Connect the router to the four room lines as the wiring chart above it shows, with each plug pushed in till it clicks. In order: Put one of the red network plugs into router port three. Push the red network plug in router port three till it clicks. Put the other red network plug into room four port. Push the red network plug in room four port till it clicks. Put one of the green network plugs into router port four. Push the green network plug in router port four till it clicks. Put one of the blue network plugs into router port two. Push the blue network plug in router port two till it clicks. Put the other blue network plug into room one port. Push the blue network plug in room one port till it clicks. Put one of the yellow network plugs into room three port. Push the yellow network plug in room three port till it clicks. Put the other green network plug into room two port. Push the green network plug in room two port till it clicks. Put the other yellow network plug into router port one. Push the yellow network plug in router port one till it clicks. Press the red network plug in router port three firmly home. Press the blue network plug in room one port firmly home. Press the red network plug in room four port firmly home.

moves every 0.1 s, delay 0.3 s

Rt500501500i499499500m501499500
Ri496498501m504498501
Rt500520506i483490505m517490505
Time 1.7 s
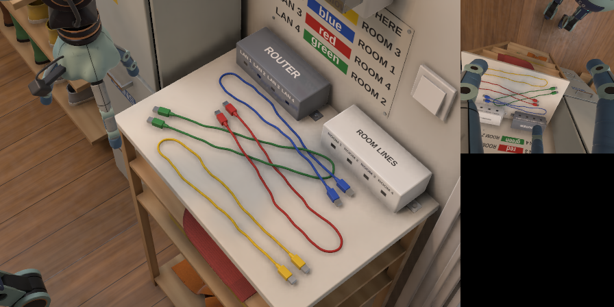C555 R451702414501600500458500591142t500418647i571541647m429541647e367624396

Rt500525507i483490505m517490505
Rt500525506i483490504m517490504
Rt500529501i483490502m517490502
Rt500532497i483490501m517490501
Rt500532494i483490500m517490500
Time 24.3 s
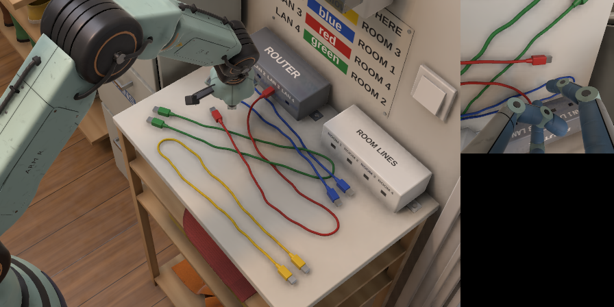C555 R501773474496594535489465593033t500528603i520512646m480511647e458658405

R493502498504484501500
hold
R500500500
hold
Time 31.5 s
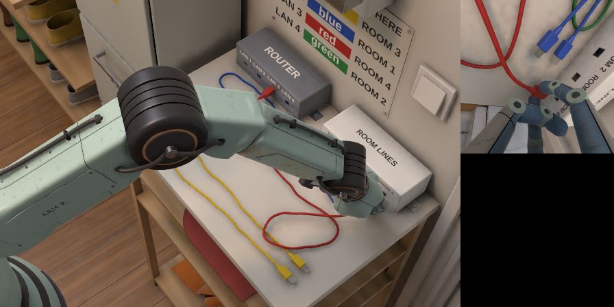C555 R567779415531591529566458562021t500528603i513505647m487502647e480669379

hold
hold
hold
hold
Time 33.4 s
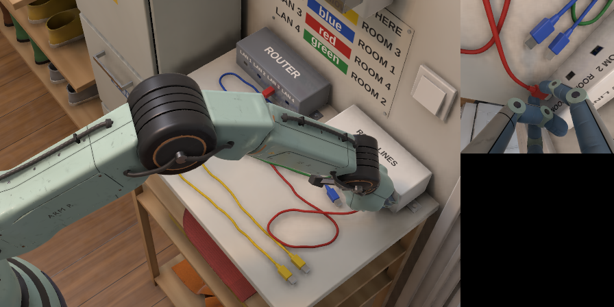C555 R571779418531591528560458568021t500528602i513504647m487501647e483673381

R502500501
R503500502
R505501504
R506501505
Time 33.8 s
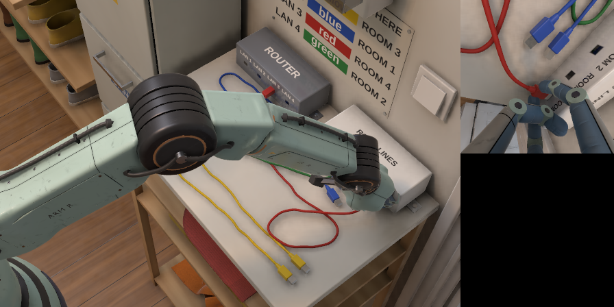C555 R571779418531591528560458568021t500528603i513504647m487501647e483673381

R506501504
R504501503
hold
R500501500
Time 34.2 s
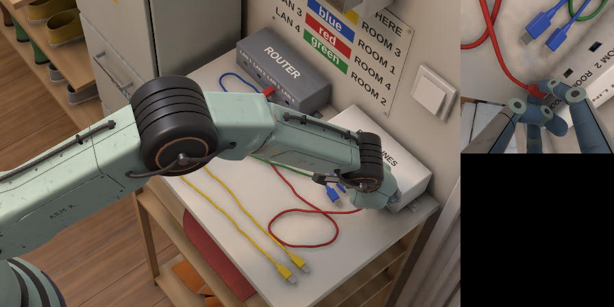C555 R573779419530591528560459568021t500528602i514501647m488498645e484675381

R498500498
hold
R499501499
hold
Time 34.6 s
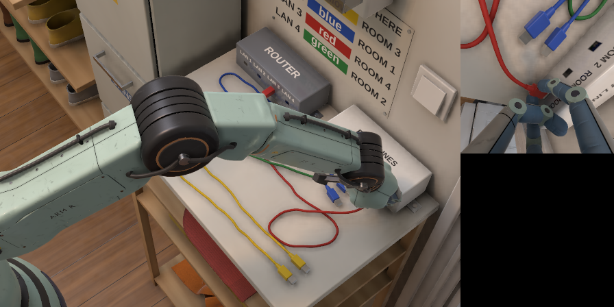C555 R573779419531591528560458568020t500528603i514502647m488499646e484675381

R500500500
Rt500500498i506503500m493504500
Rt500500499i507504500
Ri507504499m493504499
Rt500500501i506503500m492504500
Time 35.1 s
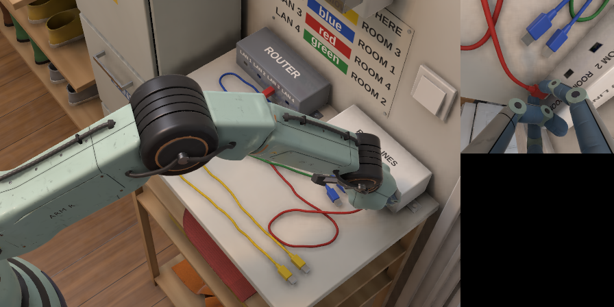C555 R572779419531591528560458568021t500528602i514503647m488500646e483674381

Rt500500501i501502500m497504500
Ri498502500m500504501
Ri497502500m503504501
hold
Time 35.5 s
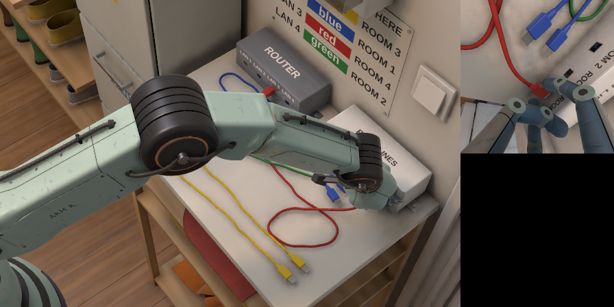C555 R572779419531591528560458568031t500529602i521507646m480505645e483674381

Rm504504501
Rm504504500
Rm504505500
Rm503505500
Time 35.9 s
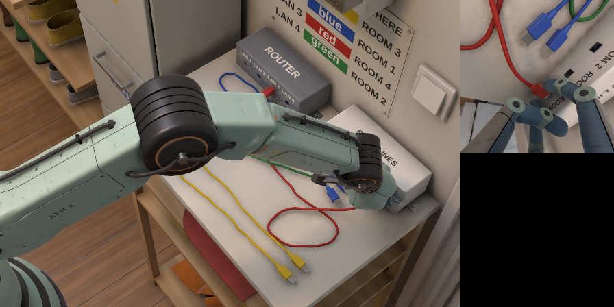C555 R572779419531591528560458568032t500529602i519510647m481509646e483674381

Rm500505500
R500500501499500501500m498504500
R498500500497503504500m495503501
R495500499494506508500m493502501
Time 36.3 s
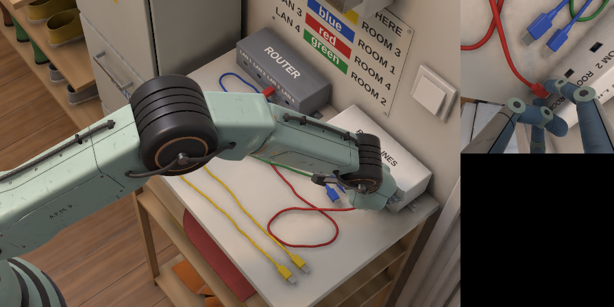C555 R572779419531591528560458568030t500529602i519510647m484511646e483674381

R494500497492507511500m492500501
R494500497491507511500m498498500
R494500497492507510500i500501500m503498500
R494500497493507510500
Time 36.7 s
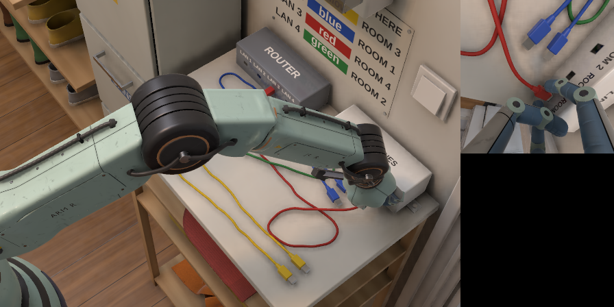C555 R570779418524595522567467567033t500528602i519510647m479513647e483675382

hold
R499500499498502502500
hold
Rm501500500
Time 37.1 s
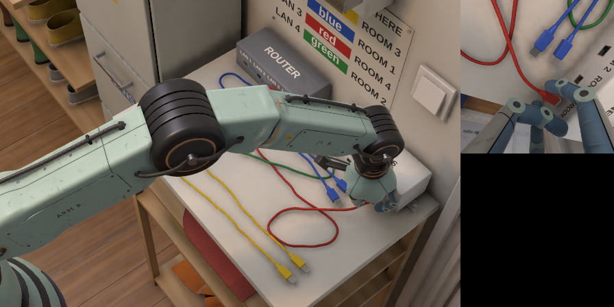C555 R568779416511599509577485562032t500529602i518510647m481511647e485682385

Ri492496500m509496500
Ri493496501m508496501
Ri492496500m508495499
Ri495497499m505497499
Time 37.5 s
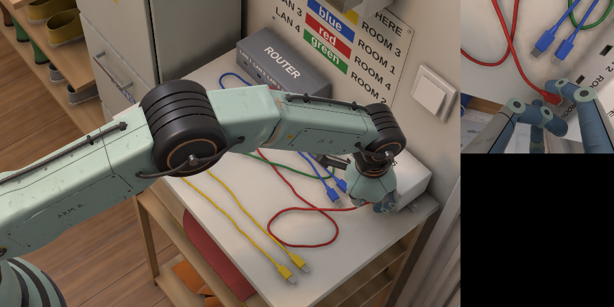C555 R567779416511599508578486561031t500528602i518510647m481510647e485682385

Ri493496498
Ri491495497
Ri490494496m502499499
Ri491495496m504498499
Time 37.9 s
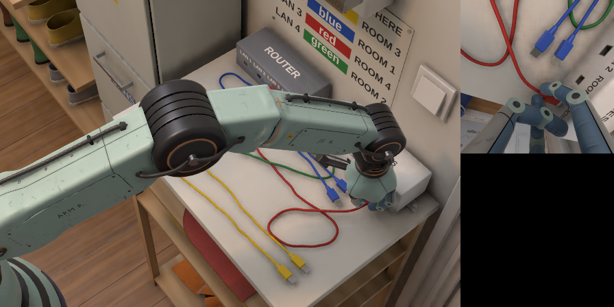C555 R567779416511599508578486561019t500529602i511506647m490506647e485682385

Rm507498498
Ri496499498m509498497
Ri498501498m512498495
Ri501503498m513499493
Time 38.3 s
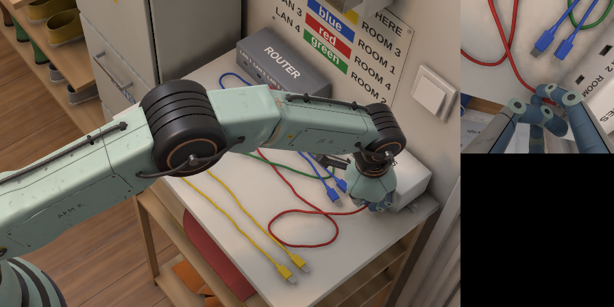C555 R568779416511599508578486561016t500529602i506502646m489505648e485682385

hold
hold
R500500501
R501500501
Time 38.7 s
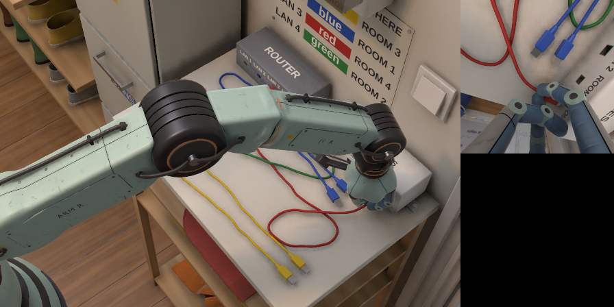C555 R567779416511599508578486561015t500528602i510504646m495505645e485682385

R502499502
R504499502
R505499502
R506500502
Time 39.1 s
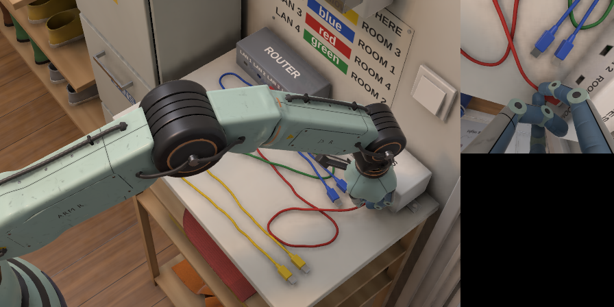C555 R568779416511599508578486561016t500529602i511504645m495504645e485682385

R508499504i493504501m493505504
R508499506i488505499m489509506
R508500506i487507499m487513507
R507501506t500499498i489509501m490519507
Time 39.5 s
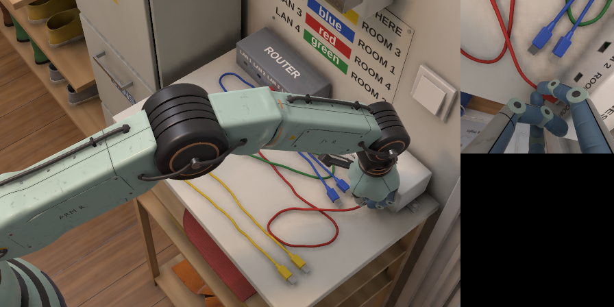C555 R569779417511599508578487561014t500529602i511501645m495500644e487685386

R508501505t500499497i494512502m491521506
Ri501516504m491520506
hold
hold
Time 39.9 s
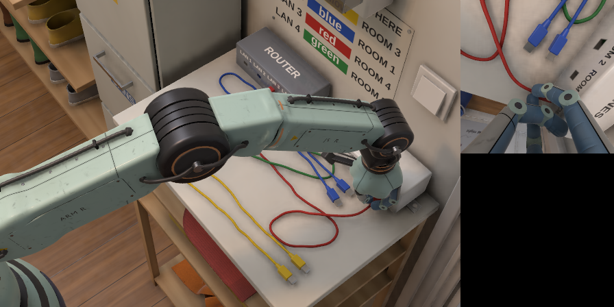C555 R570778418510599508578487561014t500528601i504497645m488498646e487687386

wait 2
R507502505
R506502505
R507502506
R508503507
hold
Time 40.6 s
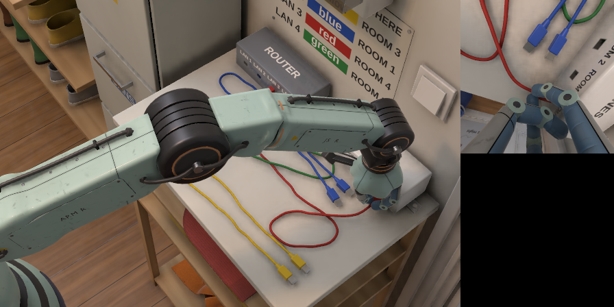C555 R570778418510599508578487561014t500527599i504497645m488499646e487687386

R508502506501499499500
Ri504514502m507511500
Ri502516501
Rt500500501i502516501m506512501
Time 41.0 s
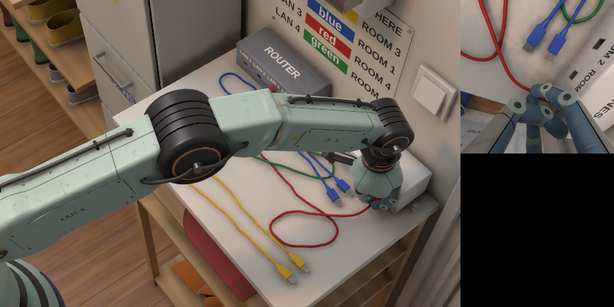C555 R570778418510599508578487561015t500527599i504496644m487498646e487688387

R504503504t500501502i504517504m503513503
R503503504i508520506m500515504
R504503506t500501502m497517505
R505503507
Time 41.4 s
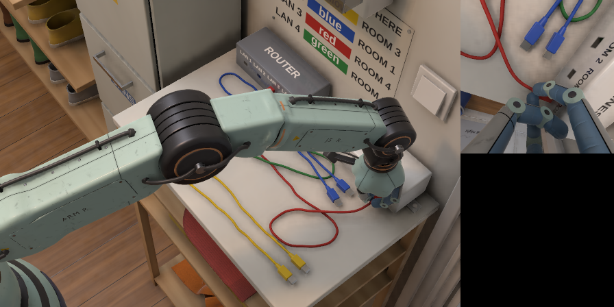C555 R571778418510599508578487562014t500528600i508498643m492498645e488688387

hold
hold
R500503501
R495503497
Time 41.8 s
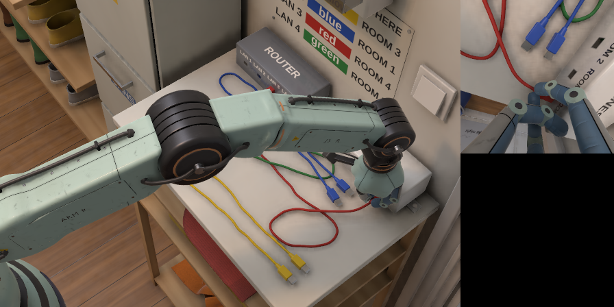C555 R571778418510599508578487562015t500529602i509499643m492499645e487688387

R496503498
Rt500499499i498500502m500501500
Rt500499500i495492500m501498498
Ri494489498m502497497
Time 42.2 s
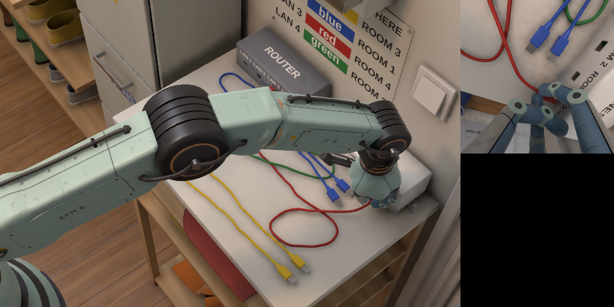C555 R569778417511599509578486562021t500529602i512509647m491506647e487685386

Rt500500501i500498500m493504500
Ri506507500m493505500
Ri505510500m494506499
Rt500500498i505507501m494507499
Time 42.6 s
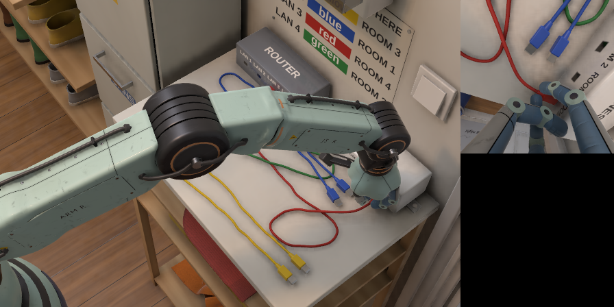C555 R569779417511599509578486562017t500528602i511504648m490504646e486684386

Rm492507501
Ri501500501m493504503
Ri502499499m498500502
Ri502498498
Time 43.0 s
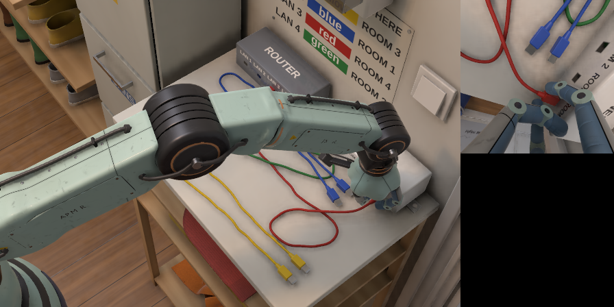C555 R569779418511599509578486562030t500528601i516513649m483511645e486684386

Rt500500501m503498499
Rt500500502i502499499
hold
hold
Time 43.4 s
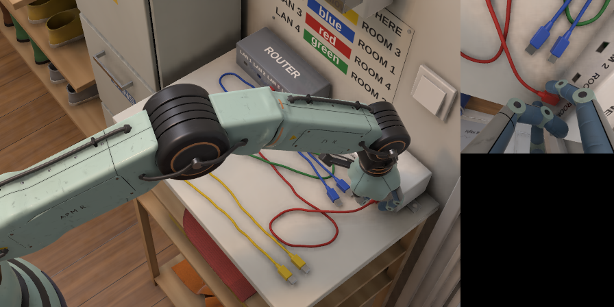C555 R569779417511599509578486562033t500528601i518512648m479512647e486684386

R490490495500499500500
R478481491500497500500
R466478497501491499500
R459483507502484499500
R457490517502477498500
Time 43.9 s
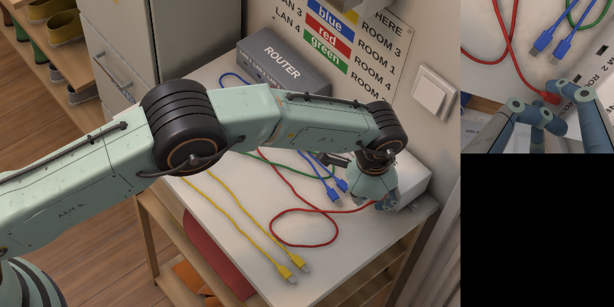C555 R566776416511599509577486563033t500528602i519511647m480511646e485682385

R457497524503473498500
R458500527504471499500
R459501527504470499500
R459500528504470500500
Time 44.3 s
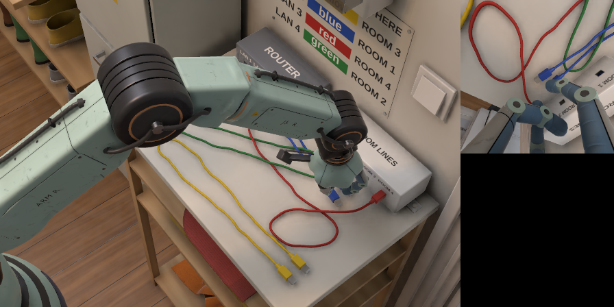C555 R549770421511598515556482580033t500528603i519511647m480511646e475664385

R458500529504470500500
R459501529505470500500
R460501529505470501500
R460501529504470502500
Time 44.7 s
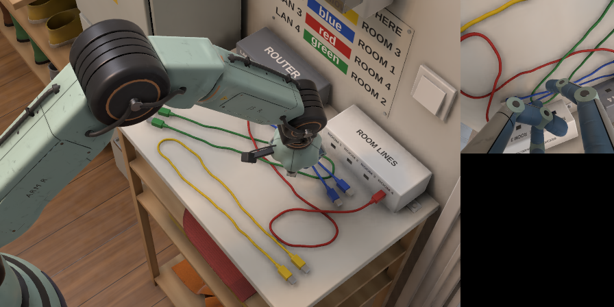C555 R530771433504597523516476596033t500528602i519511647m480511646e468657387

R459502530504469502500
R459503530504470502500
R460503530504470503500
R461503530504471503500
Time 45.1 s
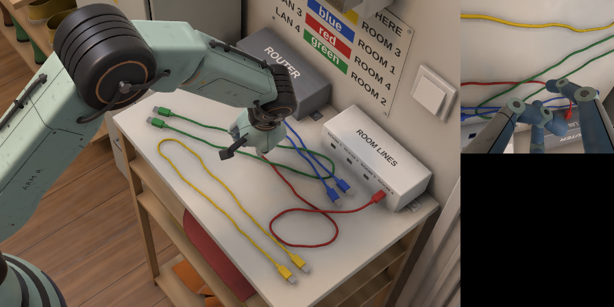C555 R512771446492596528473471592033t500528602i519511647m480511646e463654392

R461503530504471503500
R460503531503471504500
R460503530503472504500
R463503528502476504500
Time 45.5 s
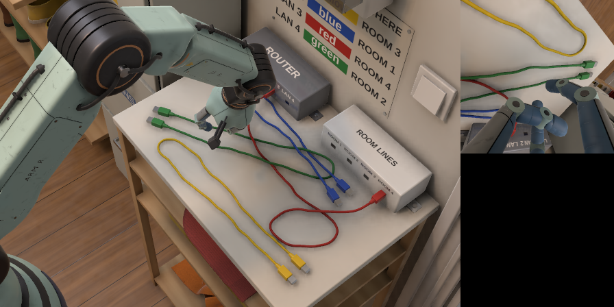C555 R494772459476594526437465569033t500528603i519511647m480511646e460656399

R466503525502481503500
R472502521501488502500
R479501515501494501500
R489500508501497501500
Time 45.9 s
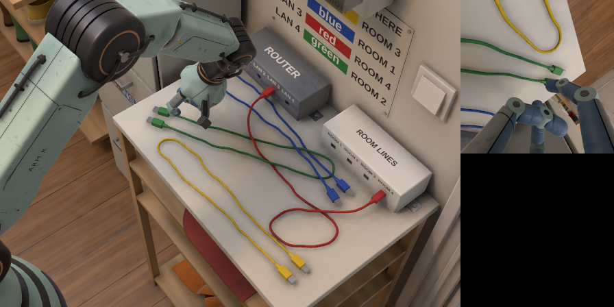C555 R477774472463591517418459539033t500528602i519511647m480511646e457661409

hold
hold
hold
R507507497
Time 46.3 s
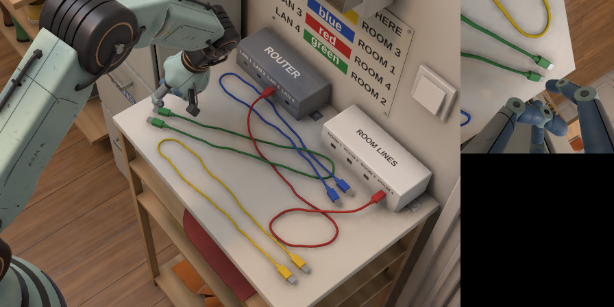C555 R469774477460591514415458531033t500528603i519511647m480511646e454663414

R513514495
R513517495500499500500
R508518497
R501518499
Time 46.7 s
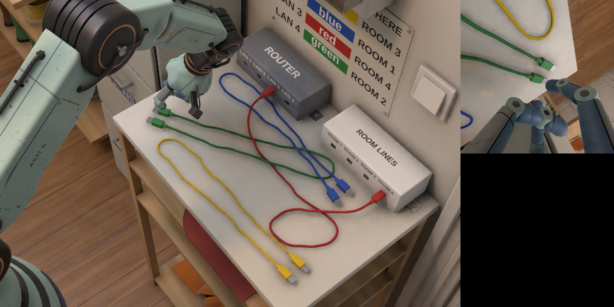C555 R471776476460591515415458531033t500528602i519511647m480511646e455664414

R495516502
R489510504
R486504504
R490500503
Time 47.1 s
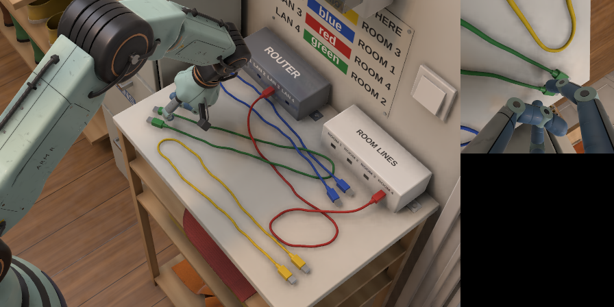C555 R474784475460590514415457530033t500528603i519511647m480511646e458669415

hold
hold
hold
Ri492495500m507496501
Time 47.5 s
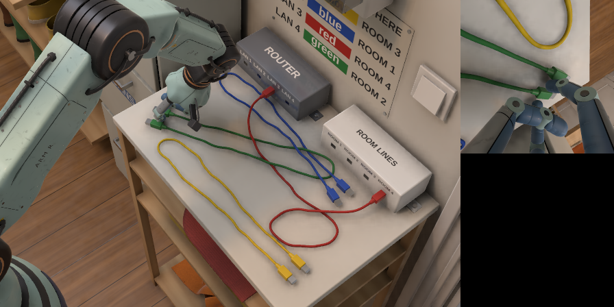C555 R469785477460591514415458530033t500528603i519511647m480511646e457670417

Ri491494499m508495500
Ri490494498m509495499
Ri488494496m511494497
Ri487494495m512494496
hold
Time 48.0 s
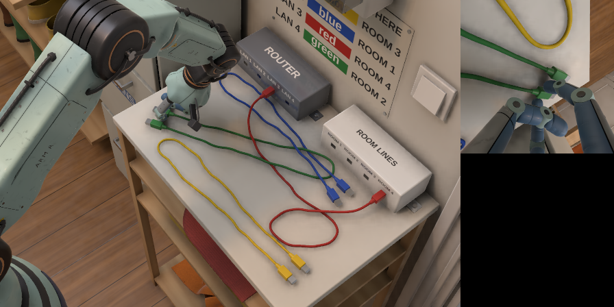C555 R470785477460591514415458530025t500528602i514507647m485508647e457670417

Ri488497495
Rm511497495
hold
hold
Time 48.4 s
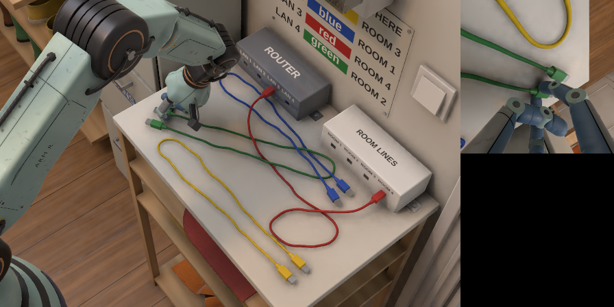C555 R469785477460591514415458530022t500528603i512504647m486506648e457670417

R501490499500503500500
R502480499499507500500
R502481499499513500500
R501487498500519500500
R501492498500522500500
R501493498500522500500
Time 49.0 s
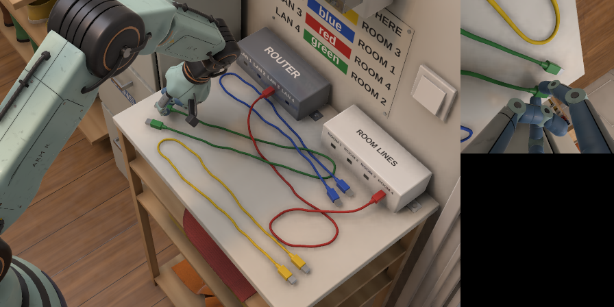C555 R470780477461591517417458537021t500528602i512504647m486505648e456666415

R501495498500522500500
R502495498500523500500
R503495498500522500500
R504496498500522499500
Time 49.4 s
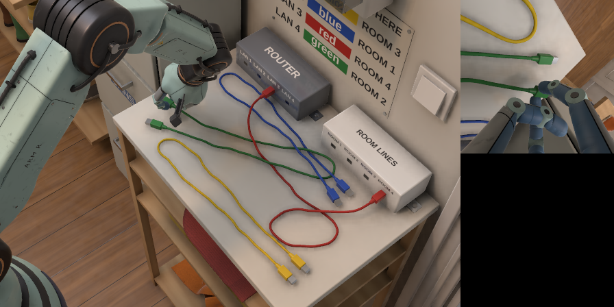C555 R471776476470591530436458564021t500528603i512503647m486505648e453658409

R507496497500523499500
R510497497500522500500
R516497496499522500500
R522499495499522500500
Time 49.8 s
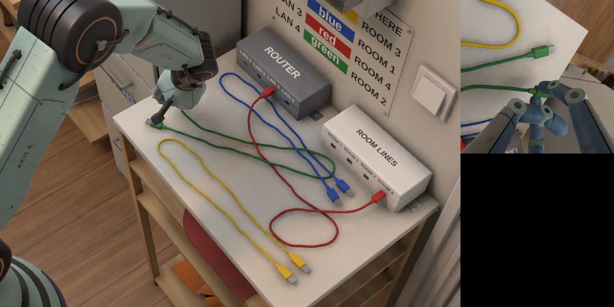C555 R473774475482591538461458582021t500528602i512503647m486505648e450653406

R524500495500522500500
R524500495500523499500
R523500495500522499500
R524500495500522499500
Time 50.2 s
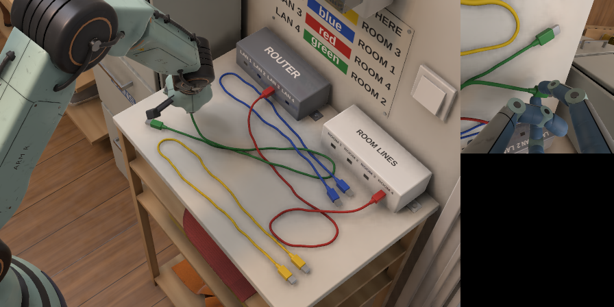C555 R481774474493591541486458590021t500528602i512503647m486505648e450651404

R524501495500522500500
R524501496500523500500
R525501496500523499500
R524501497499522499500
